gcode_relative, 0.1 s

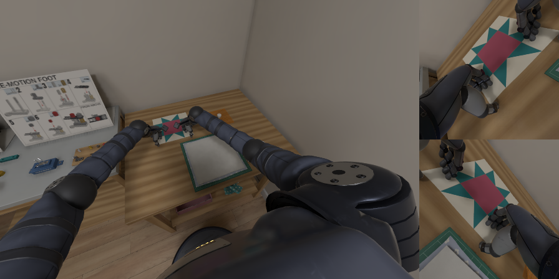R 669 -191 776, -7 -1 -100, 98 16 -7, 39, tips 15 19 124, 21 73 125, 4 74 125, -13 75 121, -27 77 109. L 693 -16 777, -6 3 -100, -92 39 7, 40, tips 15 -19 124, 21 -74 126, 4 -74 125, -13 -75 122, -28 -77 109. Base. Camera 115 -38 1405, 56 -30 -78, -47 -88 0

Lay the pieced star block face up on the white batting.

T1 G91 G1 X2.1 Y16.1 Z-0.1 A0.0 B0.0 C0.0 S40.4
T2 G91 G1 X1.0 Y16.1 Z0.3 A0.0 B0.0 C0.0 S40.6
